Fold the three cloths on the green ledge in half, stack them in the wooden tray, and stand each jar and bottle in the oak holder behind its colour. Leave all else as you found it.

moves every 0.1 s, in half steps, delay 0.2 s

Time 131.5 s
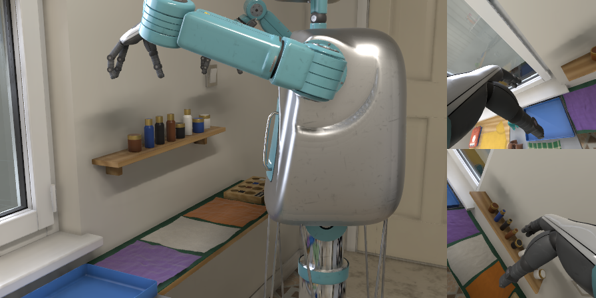C512 R497531697500600500401500516096t515488623i521606624m504606625e574530705 L444525594500600500599500484096t515512623i521394624m504394625e470494518

hold
B499500495
B498499482
B497498465
B495498450
B493497440
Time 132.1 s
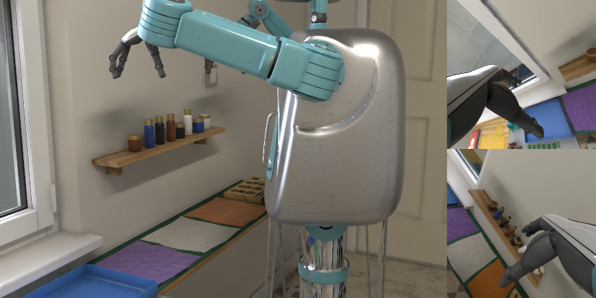C512 R505531701500600500402500521096t515488623i521606624m504606625e582530704 L446525600500600500598500479096t515512623i521394624m504394625e468494523

B493497437
B494497439
B494498446
B495498457
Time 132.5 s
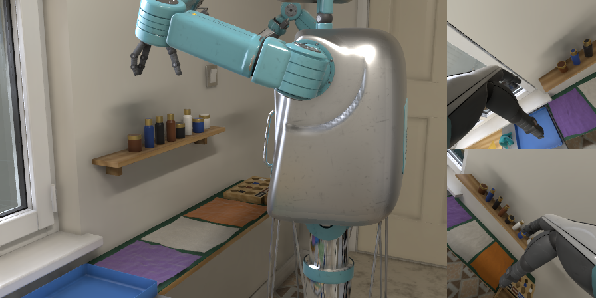C512 R534531710500600500408500539096t515488623i521606624m504606625e610530698 L457525622500600500592500461096t515512623i521394624m504394625e464494542

B497499473
hold
hold
hold
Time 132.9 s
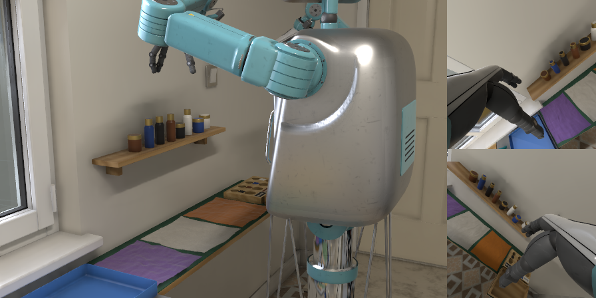C512 R549531712500600500412500547096t515488623i521606624m504606625e623530693 L464525631500600500588500452096t515512623i521394624m504394625e464494551

hold
hold
L500502500
R497510500e492518503 L497512500e496528507
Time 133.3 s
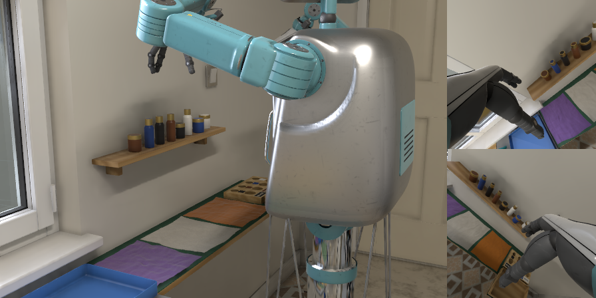C512 R548531712500600500412500547096t515488623i521606624m504606625e623530693 L464525631500600500588500453096t515512623i521394624m504394625e464494551

R497526500e486540506 L497526500e490560516
R499542501e480560506 L499542501e488580519
R499552501e480568503 L500552503e488584519
R500548500e483562503 L501548501e490572516
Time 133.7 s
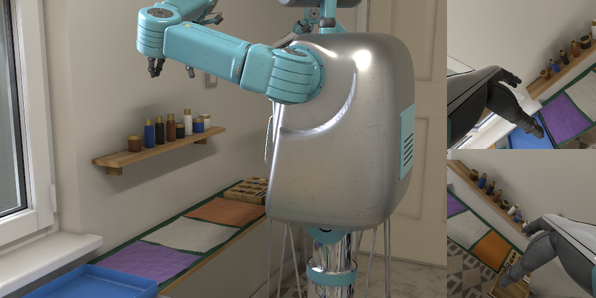C512 R548536712500600500412500547096t515488623i521606624m504606625e620538694 L463530631500600500588500453096t515512623i521394624m504394625e462504553

R500540500e485554504 L500542500e493562513
R500536500e486548506 L499538499e493558513
R500542500e483554506 L500542500e493566516
R500546500e480560506 L500544500e495570517
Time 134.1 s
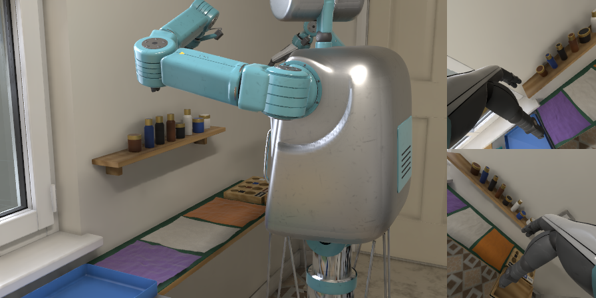C512 R548545712500600500412500547096t515488623i521606624m504606625e617550695 L463540631500600500588500453096t515512623i521394624m504394625e460519556

R500542500e480558506 L500542500e495570517
R501536499e479552507 L501536499e496562518
R501524499e480540509 L503524500e497544514
R503510500e485522507 L503508500
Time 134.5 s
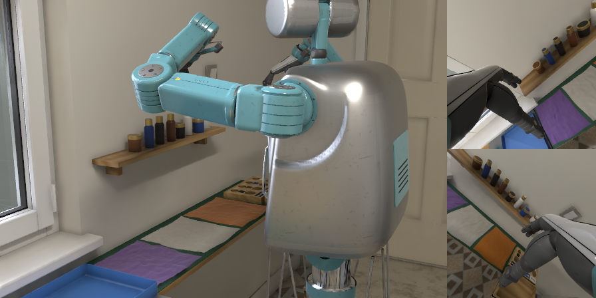C512 R548555712500600500412500547096t515488623i521606624m504606625e613563696 L463549631500600500588500453096t515512623i521394624m504394625e459534559

hold
R501500499 L501500499
hold
hold
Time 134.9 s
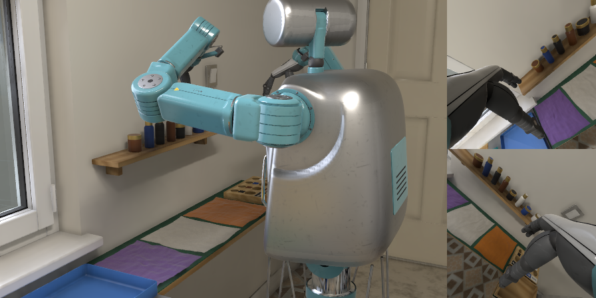C512 R548556712500600500412500547096t515488623i521606624m504606625e611565697 L464550631500600500588500453096t515512623i521394624m504394625e458536561

hold
Re493506502
Re483512503
Re479514505
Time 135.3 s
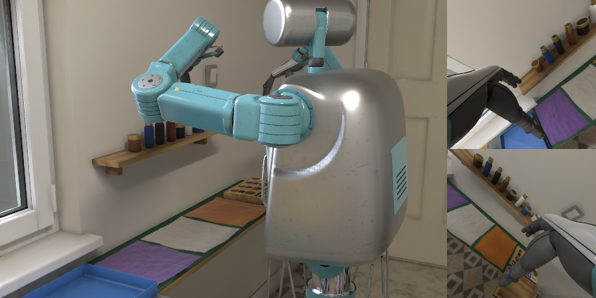C512 R548556712500600500412500547096t515488623i521606624m504606625e610566697 L464550631500600500588500453096t515512623i521394624m504394625e458536561

R496504499t500505501i500495501m500494500 L497504497t500495501i500505501m500506500
R489510497t500511501i500489501m500489500 L494508494t500489501i500511501m500511500e494496489
R482516493i500488501m500488500e510500496 L491514489t500489501i500512501m500512500e488492478
R473524490t500512500i500488500m500488500e513498496 L487520485t500487500i500512500m500512500e485492469
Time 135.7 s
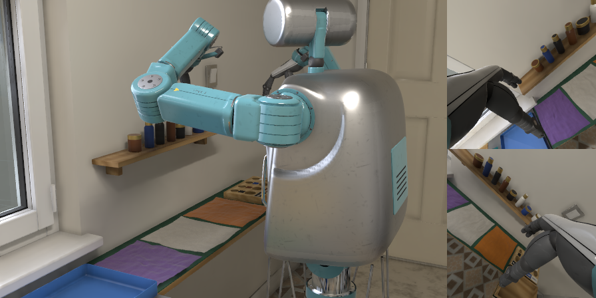C512 R547556711500600500412500547093t515493624i521600625m504601625e608568698 L463551630500600500588500453093t515507624i521400625m504399625e458536559

R466532489t500512500i500489500m500488500 L484528479t500488500i500511500m500512500e482496461
R456538488t500513500i500489500m500488500 L480534475t500488500i500511500m500512500e482498458
R447546482t500503500i500501500m500497500 L476542471t500498500i500501500m500501500e482496452
R440552478t500509500i500496500m500498500 L473548468t500491500i500504500m500502500e481498442
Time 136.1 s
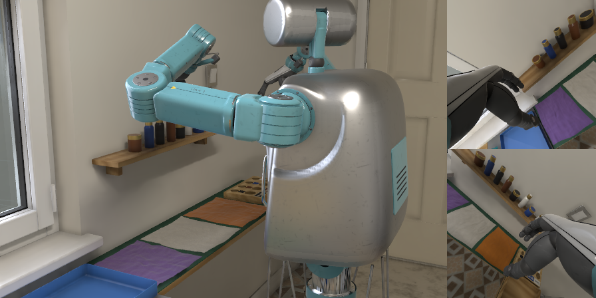C512 R540563709500600500412500547063t515507624i521585626m504586625e609568697 L460556626500600500588500453063t515492624i521415626m504414625e454535552

R436558477t500501500i500498500m500498500 L470552465t500499500i500502500m500502500e482504441
R435558475t500504500m500495500 L470554465t500496500i500504500m500505500e484520445
R436558474t500502500i500496500m500495500 L471556466t500498500i500504500m500505500e487532454
R436558474t500510499i500494499m500497499 L471558469t500493500i500504500m500502500e489534456
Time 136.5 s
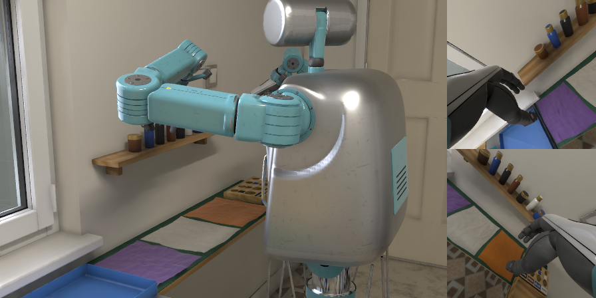C512 R527575704501600500412501547056t515512624i521583626m504583625e609566698 L454567619500600500588500453055t515488624i521418626m504417625e451536540

R437558473t500501500i500498500m500498500e469488515 L470558471t501482498i500511499m500505499
R439558471500502503500t500506500i500496500m500497500e448534508 L471558472t500498500i500502500m500501500
R435560470t500496500i500501500m500500501 L473560474t499504500i500498500m500501500
R437560470 L473562476
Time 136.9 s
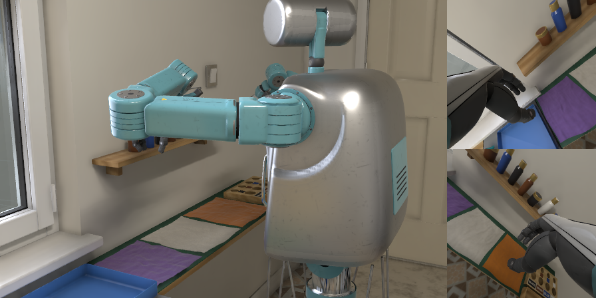C512 R514587698500600500412500548047t515517624i521579625m504579625e602564701 L448580613500600500588500453037t516476624i521426625m504421625e449543531

R439560468500500500500m500501500 L474564478500502500500e501544467
R440560467 L476562482
R442560465 L476564485t500501500
R443560467 L476566488
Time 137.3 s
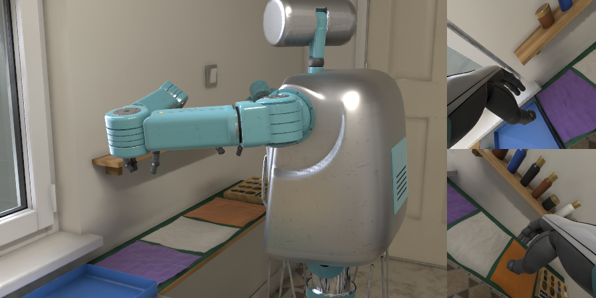C512 R500600691500600500412500548050t515514624i521579625m504579625e587578698 L442593608500600500588500452049t515485624i521421625m504421625e449552524

R443560467 L479568493
R443562464 L479568496
R444560463 L482568499
R446560461 L480568500
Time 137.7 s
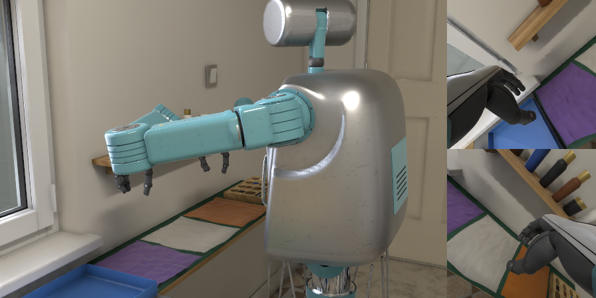C512 R488613684500600500412500548050t515514624i521579625m504579625e576588692 L437607606500600500588500452049t515485624i521421625m504421625e450559521

R446560461 L482568502e506526503
R447562460 L483568503e506524506
R447560460 L483568503e509526506
R448560458 L484568502
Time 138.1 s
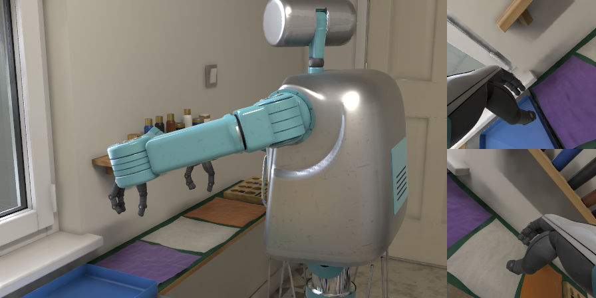C512 R476626675500600500412500548050t515514624i521579625m504579625e566596684 L433622606500600500588500452049t515485624i521421625m504421625e452565521

R450560457 L484568502
R451562455 L484570502
R451560455 L484570502
R450560454 L487568502
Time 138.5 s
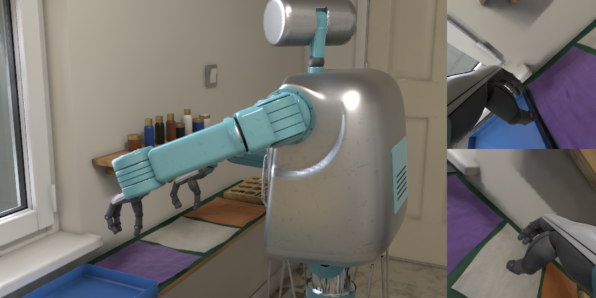C512 R465640666500600500412501548050t515514624i521579625m504579625e557601675 L430637607500600500588500452049t515485624i521421625m504421625e454572523

R454556455 L487564502e510524515
R461550460 L490558502
R467542465e467500471 L492550503
R473536471e470494479 L493542502
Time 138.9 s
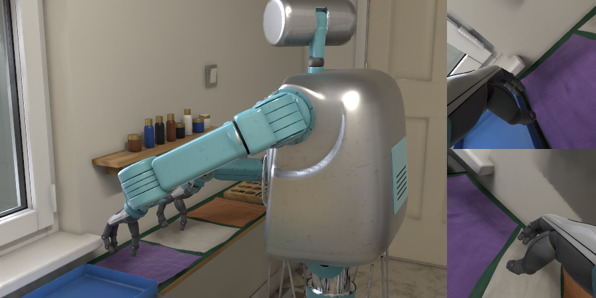C512 R456652657500600500412500548050t515514624i521579625m504579625e548603664 L427650607500600500588500452049t515485624i521421625m504421625e457578526

R480528478 L494532500
R486520483 L496522499
R491512489 L497514500
L499506501
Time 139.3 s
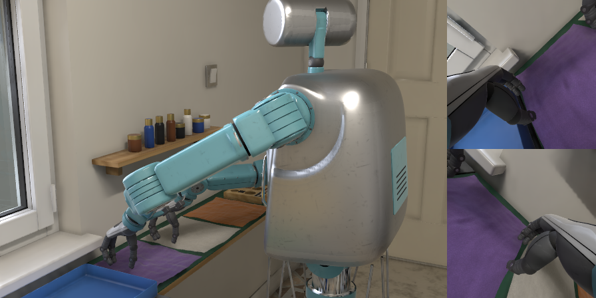C512 R451658652500600500412500548050t515514624i521579625m504579625e543603660 L426658607500600500588500452049t515485624i521421625m504421625e458581528

hold
hold
R500508500 L500506500
R500516503 L500514500
R501520501501500501500 L501518501501500501500
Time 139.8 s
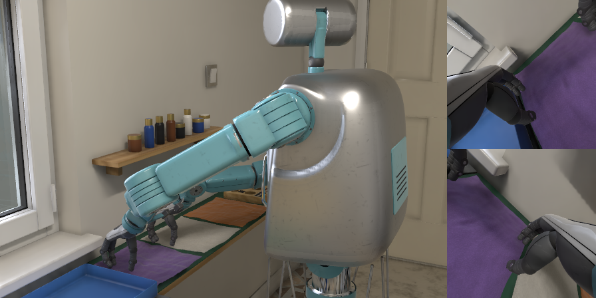C512 R450658651500600500412500548050t515514624i521579625m504579625e543603659 L426659607500600500588500452049t515485624i521421625m504421625e459582529

R500518500 L500518500
R500518500501500501500 L500516500
R500516500 L501516501500498503500
L501510501
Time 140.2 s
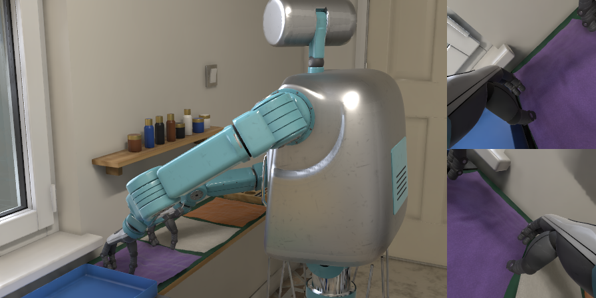C512 R450662651499600500412499548050t515514624i521579625m504579625e543603658 L426662607499600500588501452049t515485624i521421625m504421625e460584530

R500504500
hold
R500500500
hold
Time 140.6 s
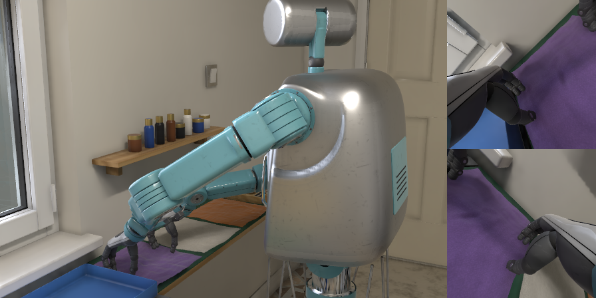C512 R451664651499600501412499548050t515514624i521579625m504579625e543604657 L426664608498600501588502453049t515485624i521421625m504421625e461585530

R500502500 L500504500
R500506500 L500506500
R500506500 L500506500
R500506500 L499506501
R500506500 L499506501
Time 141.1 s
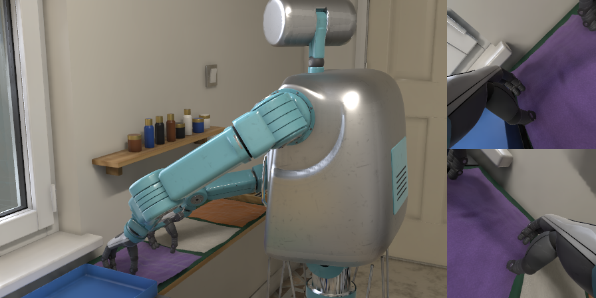C512 R451665651499600501412499548050t515514624i521579625m504579625e543604657 L426665608498600500588502453049t515485624i521421625m504421625e461585531

R500508500 L500508500
Rt500501501 Lt501500500
R501506501
hold
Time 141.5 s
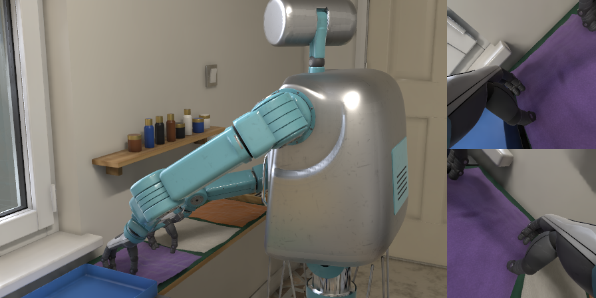C512 R450665651499600501412499548050t514514624i521579625m504579625e542604657 L426665608498600500588502453050t514486624i521421625m504421625e461585531

Lt502499500
Rt501501500
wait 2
L499506499500500497500t502499501
R500508503500500497500t501501500
R500508503499500496500 L500506500499500496500
R501506501499500496500 Lt502499500
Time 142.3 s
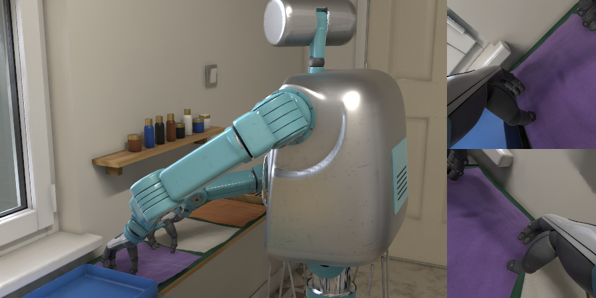C512 R450665651499600500412499548050t515514625i521579625m504579625e542603657 L426665608500600500588500452050t515486624i521421625m504421625e461585531

R501506501 L500506500497500497500t502499500
L501506499m500499501
Rm500501501
Lt499500500
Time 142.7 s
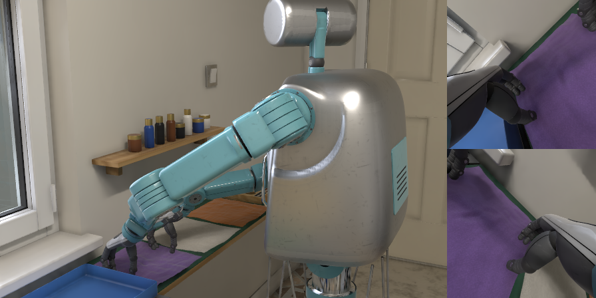C512 R450665651501600500412501548050t515514625i521579625m504579625e541603657 L426665608501600499588499452049t516485625i521421625m504421625e461585532

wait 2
R501508501t500505500i500495501m500496501 L501508499500500500500t499495499i500505500m500504500
R503508500500500500500i500495500m500495500 Lm500505500
R503510500i500495500 L501508499500500500500t500495500i500505500
Rt500505500i500494500m500495500 Lt500496500i500505500m500505500
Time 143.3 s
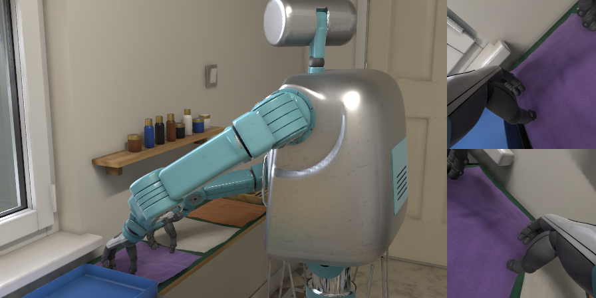C512 R450665651501600500412500548045t515517625i521576626m504577625e542603657 L425665608500600500588500452044t515482624i521423625m504423625e461585532

Ri500495500m500499500 Lt500497500i500505500m500505500
Ri500495500 L503510497t500496500i500506500
Rt500501500i500494500 Lt500496500i500506500m500505500
Ri500494500 Li500506500m500505500
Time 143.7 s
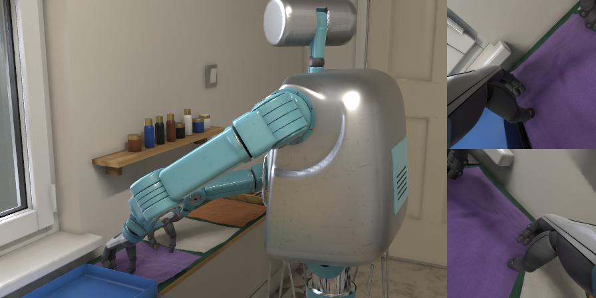C512 R450665651501600500412500548041t515518625i521571626m504577625e542603657 L425665608500600500588501452038t515479624i521426626m504426625e461585532

Ri500494500 Lt500496500i500502499m500505500
Ri500495499 Lt500496500m500505500
Rt501513498i500492498m500497499 Lm500505500
R506510500t501523494i500485495m500493498 Lt500495500m500501500
Rt502531491i499481493m500490497 Lt500495500i500499501
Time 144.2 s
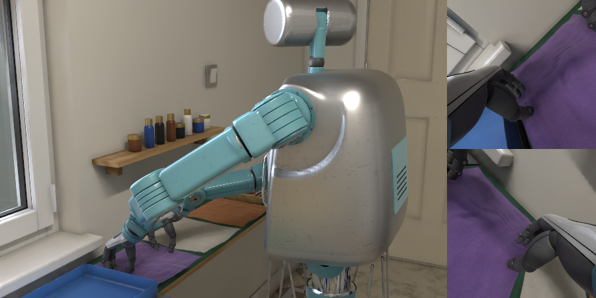C512 R450665651500600500412500548040t515517625i521568626m504576625e542603657 L425665608499600500588501452031t515475625i521428625m504430626e461585532

R501508501500500500500t502527492i499485495m500492498 Lt500495500
Rt502516495i499490497m500494499 Lt500495500i500499500m500501500
Rt501508498i500493499m500495500 Lt500494500
R500506500t501509498i500492498m500494500 Lt500493500
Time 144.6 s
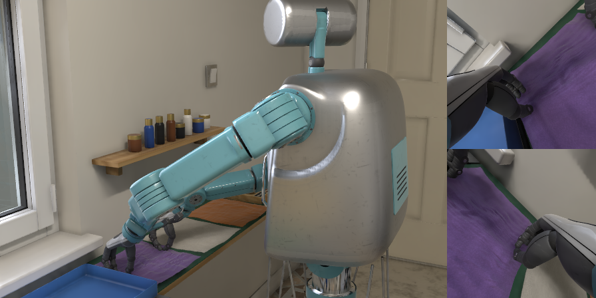C512 R450666651501600500412501548002t516542619i520552621m504567623e542603657 L425665608500600500588500452028t515472625i521428626m504429626e461585532

Rt502510497i500490497m500494500 L503510497t500493498i500505499m500503499
R501508501t502512496i500489496m500493499 Lt501482494i500512498m500507498
Rt502512495i499488495m500493499 L500508497t503473489i499519496m500511497
R503510500t502513495i499487495m500493499 Lt503474489i499516496
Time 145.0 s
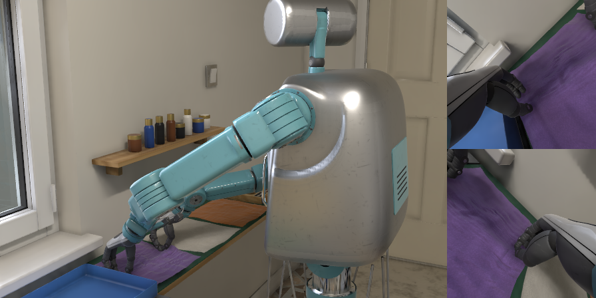C512 R450666651500600500412500547000t516543620i520552623m504563623e542603657 L426665608500600500588500452025t515470625i521429625m504430625e461585532

Rt503514494i499487495 L501506499t502484493m500507498
Rm500497500 L501506499i500510497m500504499
Rt503515494i499486495m500498500 Li500511496
R503510497t503516494i498486494m500498500 Lt502487494i500512496m500503499
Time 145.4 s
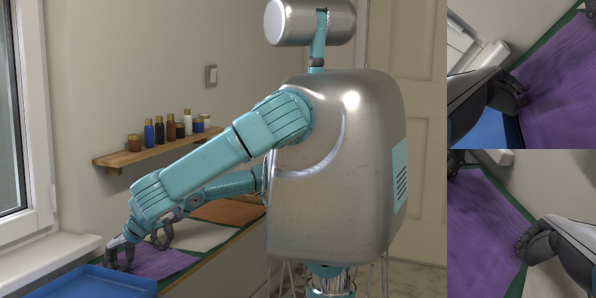C512 R450666652500600500412500548000t514543620i521550623m504556622e542603657 L426665608500600500588500452000t516453620i520438624m504440623e461585532

Ri499485494m500498500 Li500513496
R499502501500500500500t502497503i502500501m500501503 L499502501500500500500
Rt502496504i499504502 Lt501487494m500502500
R499502496t502498503i500504501m500499502 Li499514496m500502500
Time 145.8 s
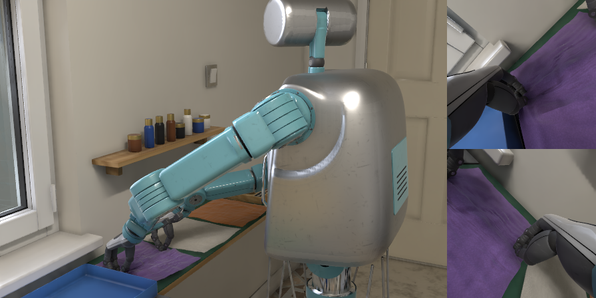C512 R450665652500600500412500548000t513545621i522549624m504555623e542603657 L426665608500600500588500452000t517452620i521438624m504442622e461585532

Rt503502501m500497501 L501502499t501486494m500502500
Rt503503500m500496500 Li499514495m501503499
Rt503504500m500495500 Lt501485493i499515495
Rm500495500 Lm500504499
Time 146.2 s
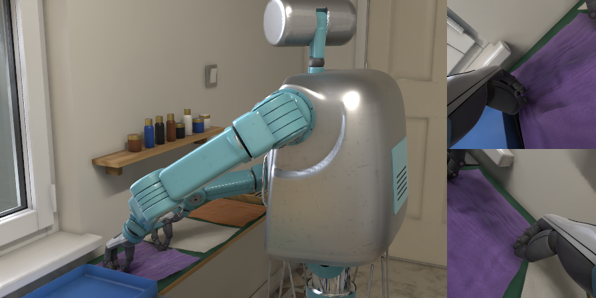C512 R450665651500600500412500547000t513542624i521553625m504554625e542603657 L425665608500600500588500452000t517452620i521438625m504442623e461585531

Rt501504500m500500499 Lt501485493m500504499
Rt502505498i499495498m500497498
Rt503515493i499488495m500493496 Lt502484492i499516494
Rt504524488i498483492m501490496 Lm500504498
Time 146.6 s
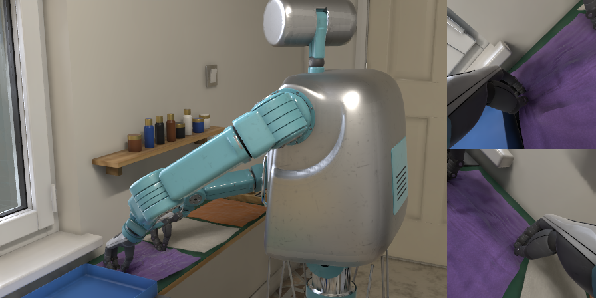C512 R449665651499600500412499547000t514544625i521554626m504553626e542603657 L425665608500600500588500452000t517452621i521438625m504443623e461585531

Rt504525488i498483492m501491496
hold
Rt504520489i495488494 Lt502484492
hold
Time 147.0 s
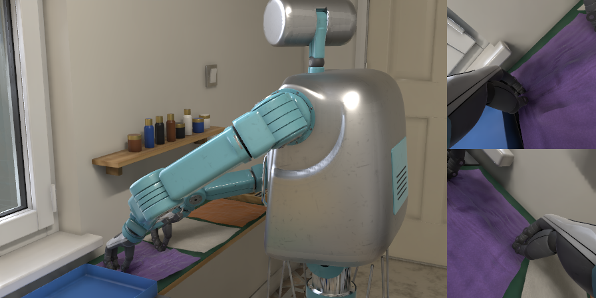C512 R450665651500600500412500547000t515550622i525547623m504550624e542603657 L425665608500600500588500452000t516452621i520438625m504443623e461585531

R500500497
R501494499
R503486497
R503480497t504518490
R503480497
